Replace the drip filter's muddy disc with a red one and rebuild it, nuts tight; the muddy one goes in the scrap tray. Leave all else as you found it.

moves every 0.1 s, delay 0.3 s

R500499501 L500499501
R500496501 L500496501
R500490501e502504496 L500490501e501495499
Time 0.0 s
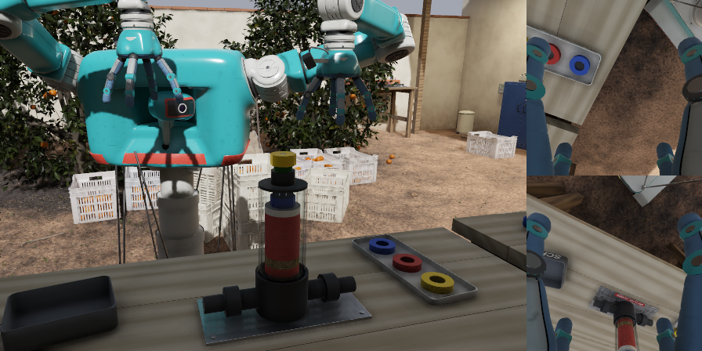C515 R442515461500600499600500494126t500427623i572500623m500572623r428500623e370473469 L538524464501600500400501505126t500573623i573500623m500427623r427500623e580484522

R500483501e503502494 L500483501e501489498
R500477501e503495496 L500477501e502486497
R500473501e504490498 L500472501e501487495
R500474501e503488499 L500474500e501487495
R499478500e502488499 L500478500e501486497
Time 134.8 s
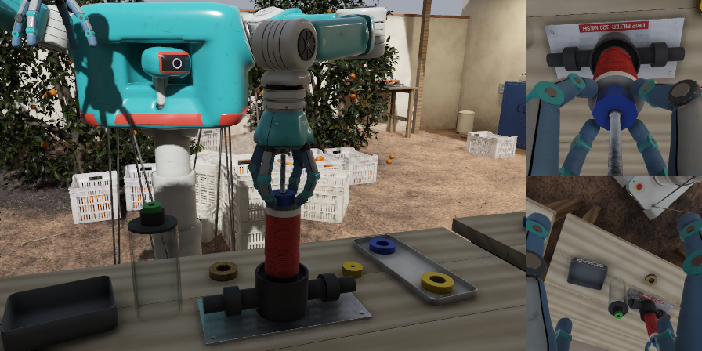C515 R404489456500600501600500494126t500427623i572500623m500572623r428500623e334453469 L508546400500600500544500590044t500529623i528500623m500472623r472500623e546485461

L500499501501442500500
L500498501500442499500e501498501
L500498501500442499500
L500498501500442499500
L500499501501442499500
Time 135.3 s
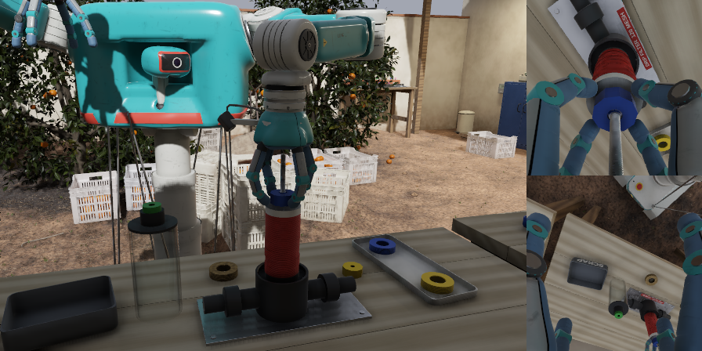C515 R404489456500600501600500494126t500427623i572500623m500572623r428500623e334453469 L508546400500600500450500586044t500529623i528500623m500472623r472500623e546486461

L500499501500443500500e500498499
L500498501500443500500
L501498501500446499500
L500498501500467499500
L500499501500489500500
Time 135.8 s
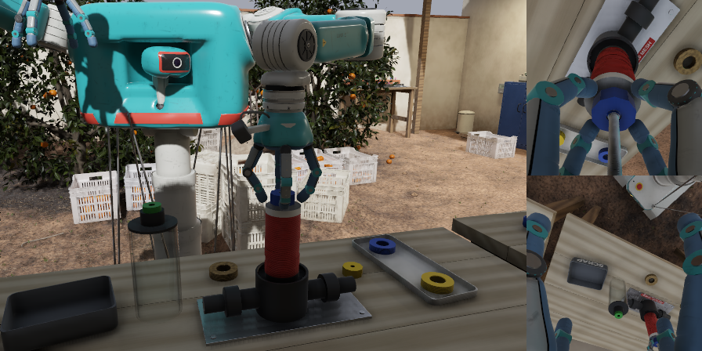C515 R404489456500600501600500494126t500427623i572500623m500572623r428500623e334453469 L508546400500600500400500494044t500529623i528500623m500472623r472500623e546485461

hold
hold
L500498501500502500500t500496500i496500500m500504500r503500500
L500498501500504500500i495500500m500505500r504500500
L500498501500507500500t500496500m500505500
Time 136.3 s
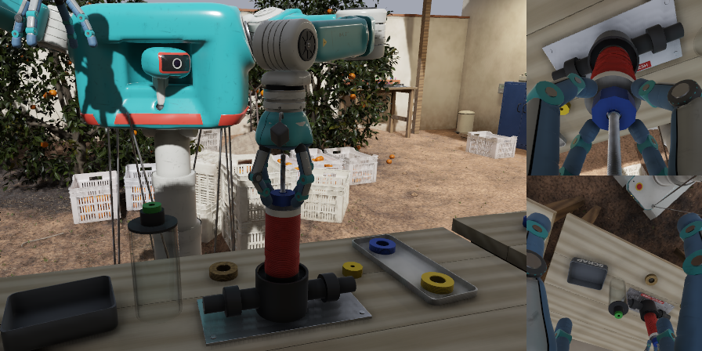C515 R404489456500600501600500494126t500427623i572500623m500572623r428500623e334453469 L508546400500600500422500437044t500529623i528500623m500472623r472500623e547485461

L500499501500513500500t500496500i495500500m500505500r504500500
L500499501499531500500t500496500i495500500m500505500r504500500
L500499501499549501500t500500501m500501500r504500500
L500499501500556501500t500494498i491500497m500510496r508500497e500498500
L500499501500558501500t500481490i473500485m500528484r526500486
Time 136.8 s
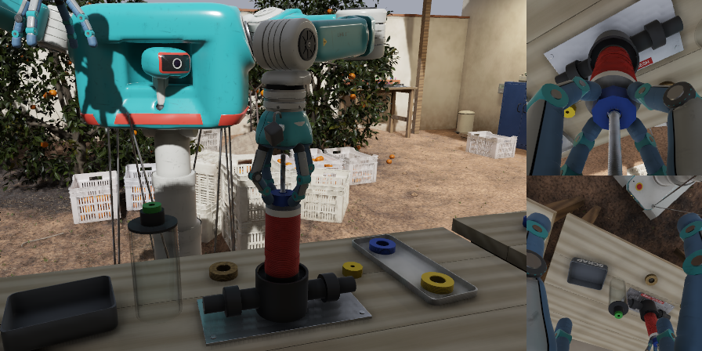C515 R404489456500600501600500494126t500427623i572500623m500572623r428500623e334453469 L508546400500600500417500444036t500525623i524500623m500476623r475500623e546485461

L500499501500558501500t500471481i461500470m500540470r538500472
L500498501499557500500i461500470
L500497501499557500500i462500471m500538472
L500497501500558501500t500478488i468500480m500532480r530500481e499497499
L500497501500559501500t500479488i469500480m500531481r529500482
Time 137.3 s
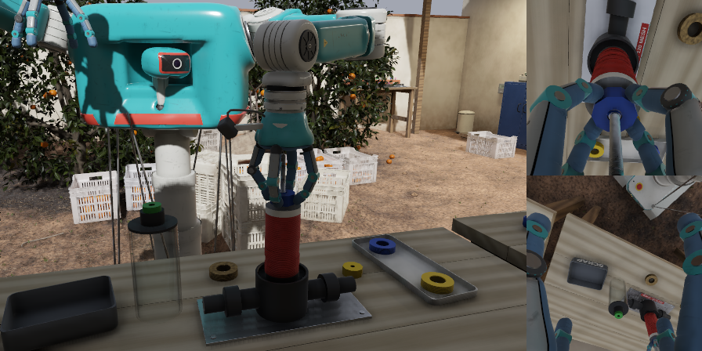C515 R404489456500600501600500494126t500427623i572500623m500572623r428500623e334453469 L509547400500600500411500545030t500522622i521500623m500479623r478500622e547486461

L500497501499558501500m500531480r530500482
L500497501499557501500
L500497501500558501500e499498499
L500497501500559500500
L500497501499558500500t500478488i468500479m500532480r531500481
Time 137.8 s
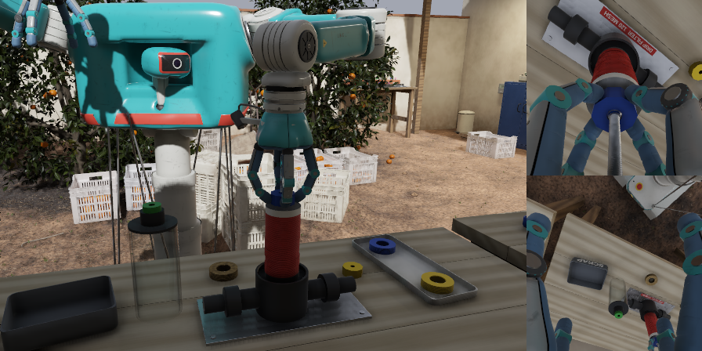C515 R404489456500600501600500494126t500427623i572500623m500572623r428500623e334453469 L508547400500600500499500600029t500521622i521500622m500479622r479500622e547485461

L500497501499558501500
L500497501500558501500e500498500
L500497501500558501500
L500497501500558501500
L500497501499558501500
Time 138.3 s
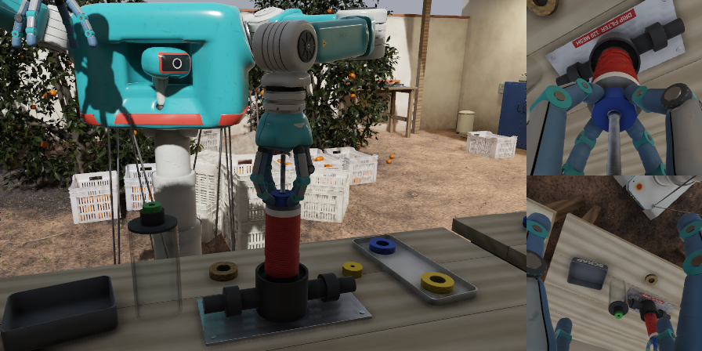C515 R404489456500600501600500494126t500427623i572500623m500572623r428500623e334453469 L508547400500600500583500556029t500521622i521500622m500479622r479500622e547486461

L500497501499558500500e500498500
L500497501500558500500
L500497501500558501500
L500497501500558501500e500498500
L500497501499558501500
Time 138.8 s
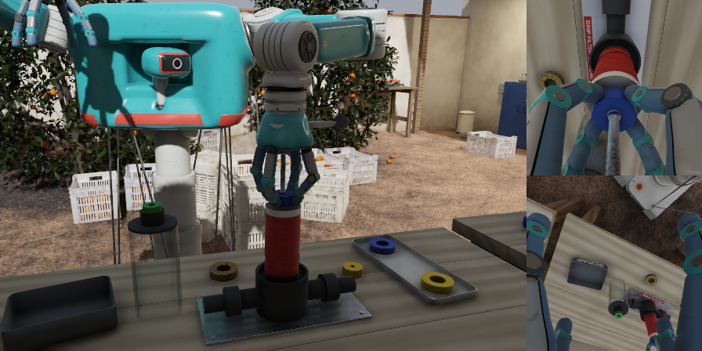C515 R404489456500600501600500494126t500427623i572500623m500572623r428500623e334453469 L509547400500600500582500442029t500521622i521500622m500479623r479500622e547485461

L500497501499558501500
L500497501500554500500
L500497501500533500500
L500497501500512500500
hold
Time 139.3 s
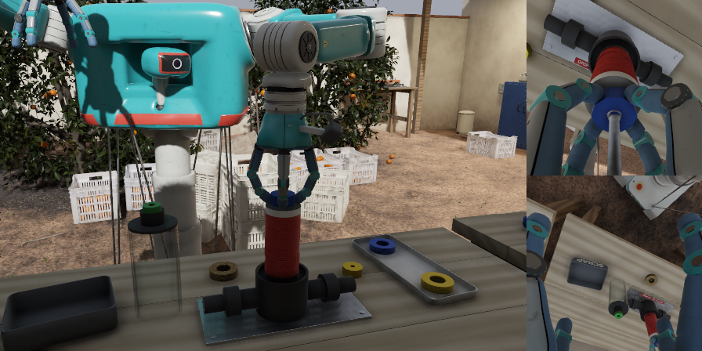C515 R404489456500600501600500494126t500427623i572500623m500572623r428500623e334453469 L509547400500600500485500401029t500521622i521500622m500479623r478500622e547485461

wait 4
L500496501
hold
hold
L500496501500498500500t500489495i482500491m500517492r517500492
L500496501500495500500t500501500i499500500m500501500r501500500
L500496501500492500500t500502500i501500500m500499500r499500500
